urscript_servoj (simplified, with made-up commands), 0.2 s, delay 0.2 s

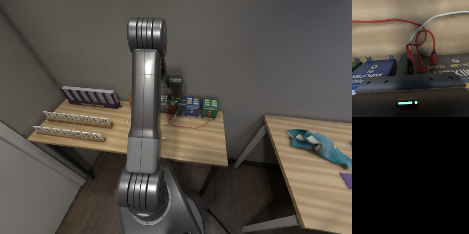R joints 30 52 84 0 44 3, 481 -317 48, 0 1 -100, 55 83 1, 12. Torso joints 462. Camera -97 -36 721, 60 -29 -75, -43 -90 0
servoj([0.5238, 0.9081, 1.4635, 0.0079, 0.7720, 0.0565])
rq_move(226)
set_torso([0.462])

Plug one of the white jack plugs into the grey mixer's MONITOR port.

servoj([0.5240, 0.9067, 1.4673, 0.0059, 0.7692, 0.0590])
rq_move(196)
